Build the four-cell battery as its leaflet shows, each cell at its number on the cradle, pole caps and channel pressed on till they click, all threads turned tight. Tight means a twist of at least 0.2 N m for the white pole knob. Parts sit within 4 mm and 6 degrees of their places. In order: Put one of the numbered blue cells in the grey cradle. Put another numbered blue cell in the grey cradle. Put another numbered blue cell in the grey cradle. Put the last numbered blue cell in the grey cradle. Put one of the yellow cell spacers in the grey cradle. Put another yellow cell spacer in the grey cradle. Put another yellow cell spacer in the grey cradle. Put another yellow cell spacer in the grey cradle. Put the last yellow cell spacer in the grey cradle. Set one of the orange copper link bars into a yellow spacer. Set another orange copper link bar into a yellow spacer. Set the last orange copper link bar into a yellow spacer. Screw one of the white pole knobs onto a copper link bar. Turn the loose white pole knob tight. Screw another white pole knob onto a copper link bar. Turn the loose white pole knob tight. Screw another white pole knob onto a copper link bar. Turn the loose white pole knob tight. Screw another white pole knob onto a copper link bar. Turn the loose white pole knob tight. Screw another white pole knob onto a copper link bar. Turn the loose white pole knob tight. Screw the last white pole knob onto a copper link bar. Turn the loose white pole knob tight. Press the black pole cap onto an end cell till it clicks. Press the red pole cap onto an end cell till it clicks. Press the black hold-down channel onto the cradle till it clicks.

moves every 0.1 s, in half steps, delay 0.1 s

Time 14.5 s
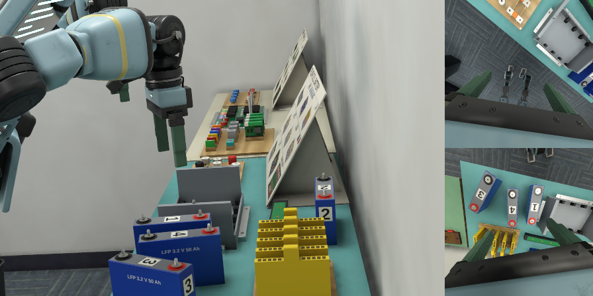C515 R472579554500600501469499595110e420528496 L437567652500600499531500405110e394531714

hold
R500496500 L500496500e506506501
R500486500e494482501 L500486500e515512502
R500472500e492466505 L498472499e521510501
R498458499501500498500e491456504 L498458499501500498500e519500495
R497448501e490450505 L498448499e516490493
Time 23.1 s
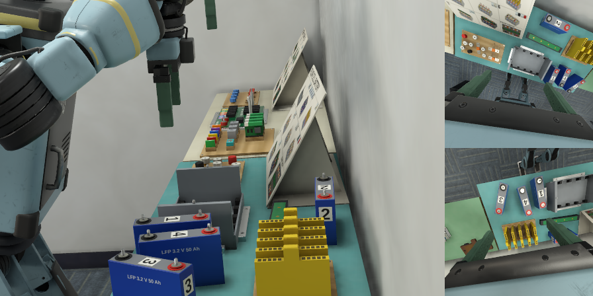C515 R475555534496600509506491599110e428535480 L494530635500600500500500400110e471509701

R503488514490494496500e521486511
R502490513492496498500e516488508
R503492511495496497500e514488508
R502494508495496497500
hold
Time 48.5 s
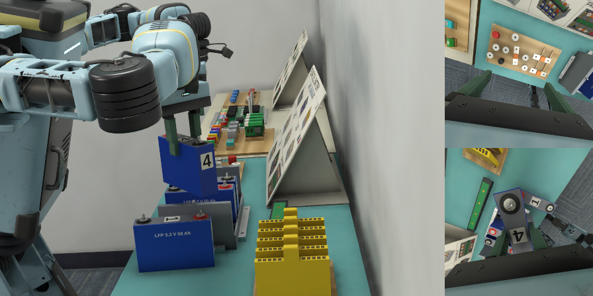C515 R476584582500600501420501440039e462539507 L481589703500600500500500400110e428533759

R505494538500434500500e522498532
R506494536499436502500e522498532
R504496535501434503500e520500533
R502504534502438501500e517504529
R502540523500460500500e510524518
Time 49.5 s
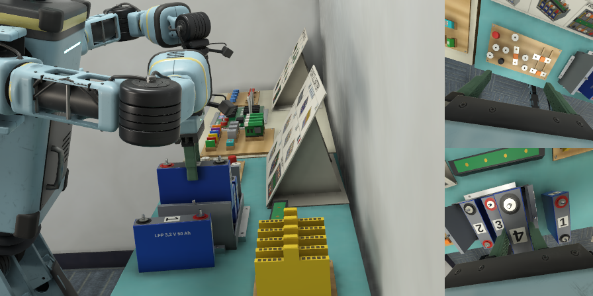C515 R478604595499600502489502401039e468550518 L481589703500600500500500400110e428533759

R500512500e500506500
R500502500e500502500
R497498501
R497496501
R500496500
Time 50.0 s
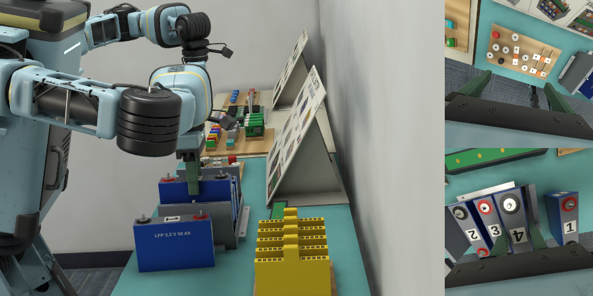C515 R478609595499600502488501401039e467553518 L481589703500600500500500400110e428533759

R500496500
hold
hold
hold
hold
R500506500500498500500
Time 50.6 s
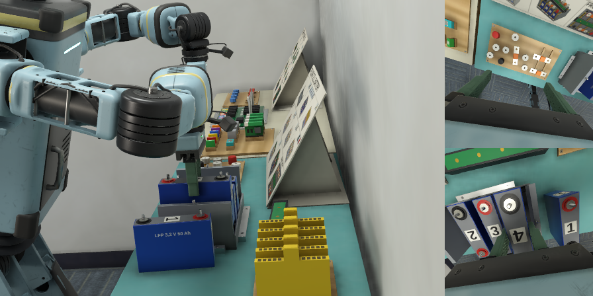C515 R478610595499600502488501401039e467553518 L481589703500600500500500400110e428533759

R499518502
R499526502
R500524500
R498524499
R500518500
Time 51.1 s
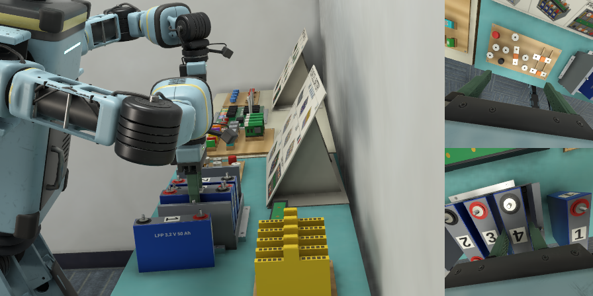C515 R478617595499600502489501401039e466557518 L481589703500600500500500400110e428533759

R499508502
hold
hold
R500502500502500501510
R500500500502500501507
hold
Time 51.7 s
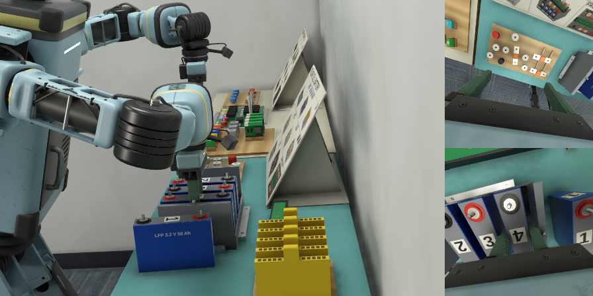C515 R478619595499600502489501401040e466558519 L481589703500600500500500400110e428533759

R500496500
R498476499
R498452499
R498426496e509456496
R495412490500498500500
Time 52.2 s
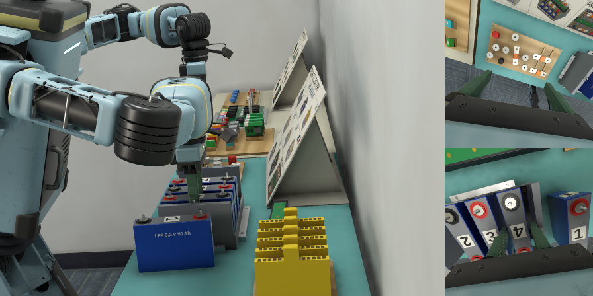C515 R478614595498600502489502401046e467556518 L481589703500600500500500400110e428533759

R485422463498496499500
R473446434498494499510
R466474414499492502500
R463496407499492502500
R467522416500492500500
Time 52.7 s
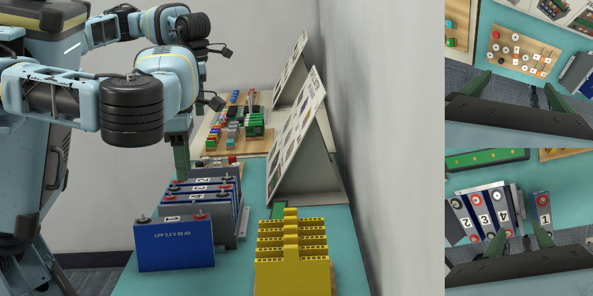C515 R473597583499600502493502400056e461546506 L481589703500600500500500400110e428533759

R473540434500494500500
R483544459
R494536482498498499500
R500526496
R500518500
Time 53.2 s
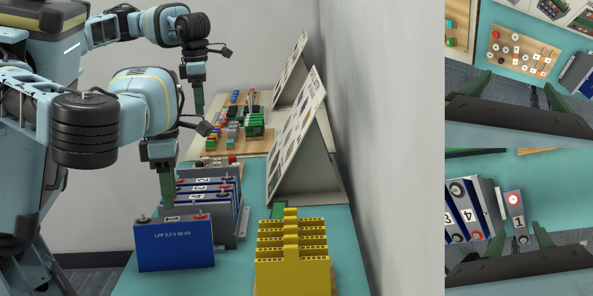C515 R467606568499600501498501400056e447549493 L481589703500600500500500400110e428533759

R500510500
R500506500
hold
hold
hold
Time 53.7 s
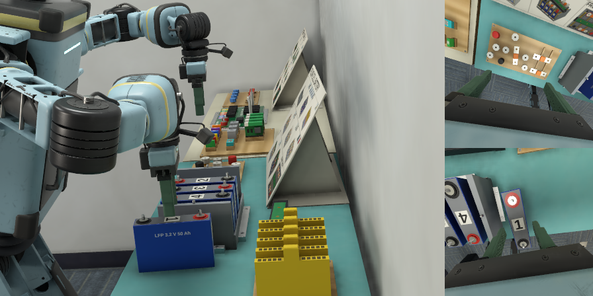C515 R467609567500600501498501400056e447550493 L481589703500600500500500400110e428533759

hold
R500500500
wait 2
R500518500499500502500
R501536503501502503500
R501544503e500514504
R500542500
R500530500
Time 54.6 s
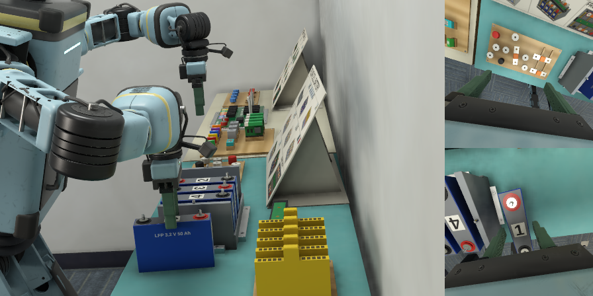C515 R467616568498600501497501400056e447553494 L481589703500600500500500400110e428533759

R500518500
R502508501
hold
R500502500
R500502500500500500473
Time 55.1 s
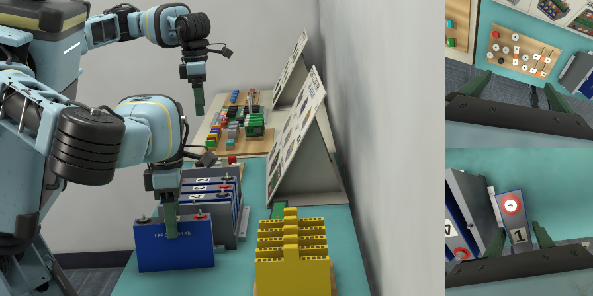C515 R467620568499600501497501400056e447555494 L481589703500600500500500400110e428533759

hold
hold
hold
R499496502
R499476502
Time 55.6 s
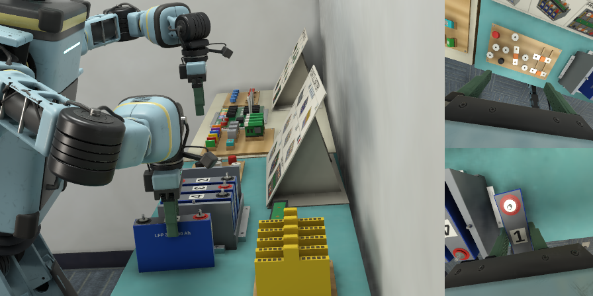C515 R467620568498600501497501400039e447555494 L481589703500600500500500400110e428533759

R499448502
R503414507
R501388510
R502382515
R506390525499502497500
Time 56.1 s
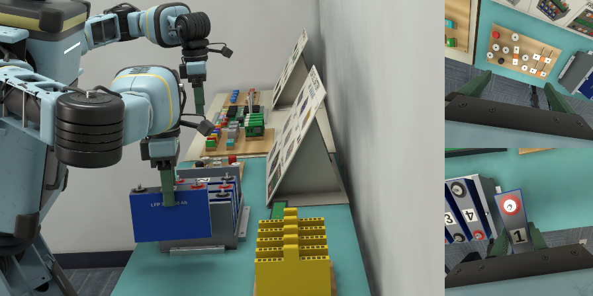C515 R467602569498600501497501400039e449548494 L481589703500600500500500400110e428533759

R512412550e551458543
R518434574e567466567
R522460594500502500500e574480586
R524478602500504500500e568488596
R524488606501504498500e560492601
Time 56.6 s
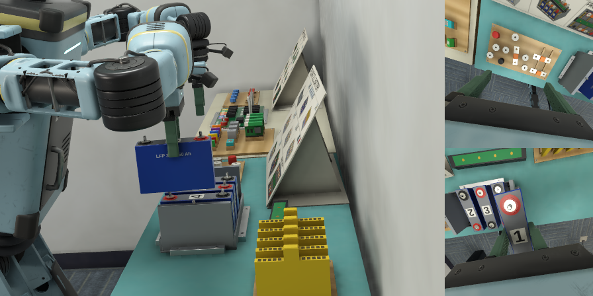C515 R471585587498600501495501400039e463539508 L481589703500600500500500400110e428533759

R523490604501504498500e551492600
R523496604500504500500e543496602
R523494604500504500500e536494602
R524492606501504498500e526492603
R523496604501504498500e518496600
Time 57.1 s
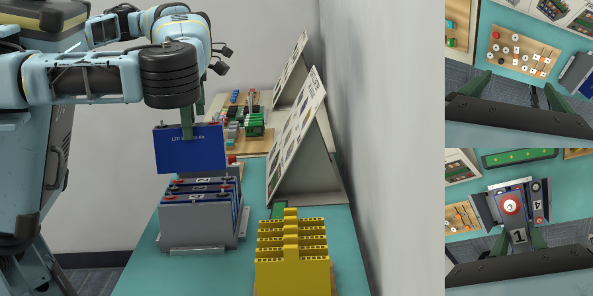C515 R477585615498600501491500400039e476538536 L481589703500600500500500400110e428533759

R523500601e511496596
R518518589500502500500e506506586
R513550555500502500500e501526552
R508578521e497542517
R503584499e496544500
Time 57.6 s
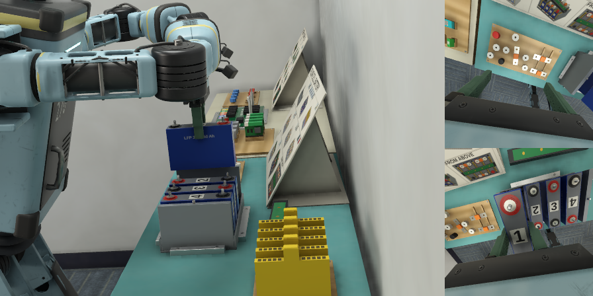C515 R482593636499600501489501401039e479541559 L481589703500600500500500400110e428533759

R501568498e497536498
R501544498e497524498
R498524499e497514498
R498508499e499504497
R498504499e501502498
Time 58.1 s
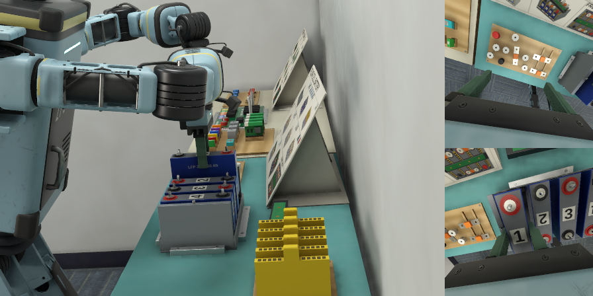C515 R482608636499600501489501401039e477550559 L481589703500600500500500400110e428533759

Re501500498
R502494501
R500494500
R498496499
hold
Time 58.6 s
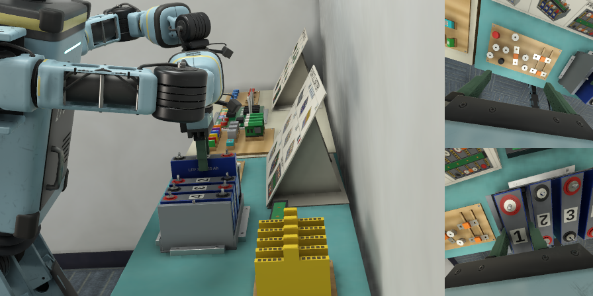C515 R482610636499600501489501401039e477551559 L481589703500600500500500400110e428533759

hold
R500506500502500501500
R502520501503500502500
R500528500
R500524500
R497526501
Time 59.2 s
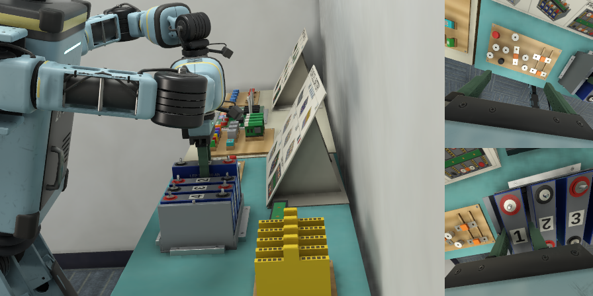C515 R483614636498600502489502401039e477553558 L481589703500600500500500400110e428533759

R500520500
R500508500
hold
hold
R498504499502500501510
